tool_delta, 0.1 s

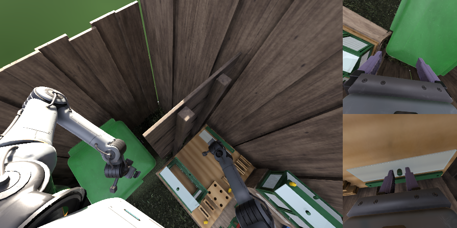R 325 983 179, 30 91 28, -69 0 73, 30. L -226 785 8, 0 100 0, -88 0 48, 94. Base. Camera 1019, 0 92 40, 100 0 0

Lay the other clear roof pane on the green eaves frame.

R501499502 L500500500 B500500500
